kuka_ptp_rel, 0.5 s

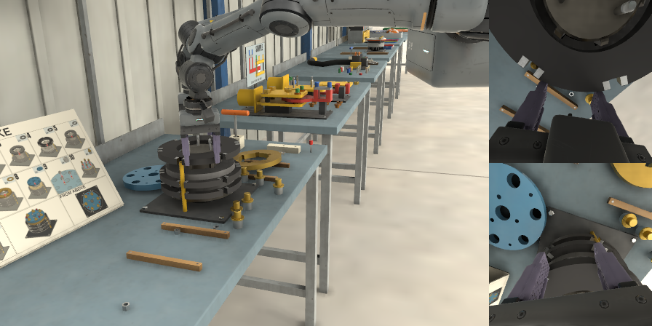R joints 95 21 -122 48 -68 26 17, 645 -285 162, -1 4 -100, -97 -24 0, 65. L joints 94 -13 -122 45 -66 26 77, 586 -46 161, 1 -3 -100, -97 -25 0, 64. Torso joints 488. Base. Camera 357 1065 523, 10 -94 -32, -99 -10 -3

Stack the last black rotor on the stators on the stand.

R: PTP_REL {A1 -1.10, A2 -0.45, A3 -0.11, A4 -0.95, A5 0.77, A6 -0.12, A7 -0.08}
R: GRIP(64.0)
L: PTP_REL {A1 -1.16, A2 -0.29, A3 -0.51, A4 -0.89, A5 0.65, A6 -0.35, A7 -0.26}
L: GRIP(64.0)
